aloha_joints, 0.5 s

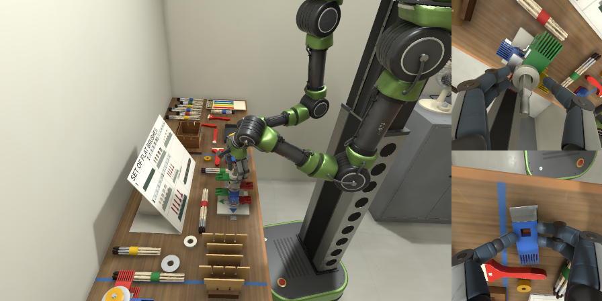R joints -9 -20 106 -39 -93 -80, 324 -254 13, 0 0 -100, 2 100 0, 27, tips 0 -22 129, 12 22 130, -12 22 130. L joints -21 -3 117 30 -88 135, 425 26 173, 0 0 -100, 29 -96 0, 53, tips 0 36 145, 12 -35 147, -12 -34 147. Torso joints 723. Base. Camera 640 737 808, -19 -79 -59, -98 21 4
[-0.373, -0.045, 2.044, 0.530, -1.528, 2.349, 0.42, 0.000, 0.036, 0.145, 0.012, -0.035, 0.147, -0.012, -0.034, 0.147, -0.155, -0.344, 1.842, -0.689, -1.629, -1.389, 0.21, 0.000, -0.022, 0.129, 0.012, 0.022, 0.130, -0.012, 0.022, 0.130, 0.723, 0.000, 0.000, 0.000]

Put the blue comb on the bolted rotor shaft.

[-0.373, -0.045, 2.044, 0.530, -1.528, 2.349, 0.43, 0.000, 0.036, 0.145, 0.012, -0.035, 0.147, -0.012, -0.035, 0.147, -0.155, -0.345, 1.852, -0.689, -1.635, -1.396, 0.08, 0.000, -0.016, 0.126, 0.012, 0.015, 0.129, -0.012, 0.016, 0.128, 0.723, 0.000, 0.000, 0.000]
